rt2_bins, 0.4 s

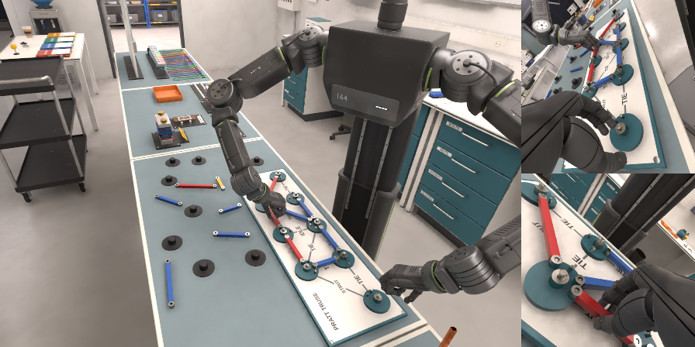R 304 -153 31, -5 -2 -100, -89 46 3, 8, tips 12 29 106, 19 50 107, 3 50 106, -9 34 56, -18 33 50. L 382 279 79, 0 -1 -100, 3 100 -1, 30, tips 13 -18 104, 20 -61 106, 5 -61 106, -8 -34 56, -18 -33 50. Base. Camera 980 321 737, -66 -51 -55, -63 77 3

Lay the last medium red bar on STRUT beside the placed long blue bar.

0 128 127 133 128 128 127 201 128 121 128 127 133 128 128 135 128 128 128 128 128 128 128 128 128 128 128 128 128 159 128 128 128 128 128 128 128 128 128 128 128 128 128 128 128 128 128 128
